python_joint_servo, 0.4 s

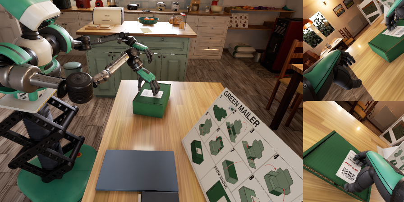R joints 90 10 -76 78 44 -90 74, 606 37 896, -6 1 -100, 98 -18 -6, 76, tips 15 3 124, 21 98 124, 4 90 124, -13 90 122, -28 91 108. L joints 34 70 -12 106 81 -52 -4, 578 328 951, 27 -17 -95, -87 37 -32, 55, tips 15 -12 125, 21 -82 126, 4 -82 125, -13 -83 122, -28 -85 109. Torso joints 189. Base. Camera 622 -892 1400, 1 85 -52, 100 1 3
right.servo_j([1.570, 0.181, -1.333, 1.369, 0.775, -1.570, 1.288])
right.gripper.move(0.076)
right.move_thumb(0.015, 0.003, 0.124)
right.move_index(0.021, 0.098, 0.124)
right.move_middle(0.004, 0.090, 0.124)
right.move_ring(-0.013, 0.090, 0.122)
right.move_little(-0.028, 0.091, 0.108)
left.servo_j([0.599, 1.218, -0.206, 1.846, 1.418, -0.901, -0.070])
left.gripper.move(0.055)
left.move_thumb(0.015, -0.012, 0.125)
left.move_index(0.021, -0.082, 0.126)
left.move_middle(0.004, -0.082, 0.125)
left.move_ring(-0.013, -0.083, 0.122)
left.move_little(-0.028, -0.085, 0.109)
torso.move(0.189)
base.move(0.000, 0.000, 0.000)

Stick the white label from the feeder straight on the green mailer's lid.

right.servo_j([1.560, 0.192, -1.340, 1.403, 0.762, -1.578, 1.311])
right.gripper.move(0.073)
right.move_thumb(0.015, 0.004, 0.124)
right.move_index(0.021, 0.089, 0.126)
right.move_middle(0.004, 0.093, 0.126)
right.move_little(-0.028, 0.092, 0.109)
left.servo_j([0.605, 1.215, -0.209, 1.844, 1.416, -0.904, -0.070])
